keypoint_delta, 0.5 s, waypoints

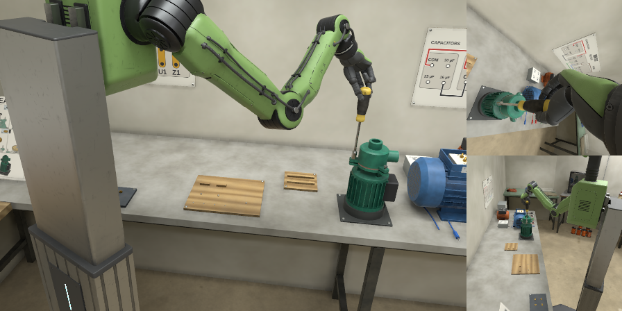R 383 382 1134, 34 87 -36, 59 11 80, 25, tips 15 26 124, 24 65 126, 6 66 125, -10 40 65. Base. Camera 767, 1 46 89, 100 -2 0

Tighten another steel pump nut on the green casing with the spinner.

R556486464393530600395527537t502521494i498489497m499491497r500500494 B500500500
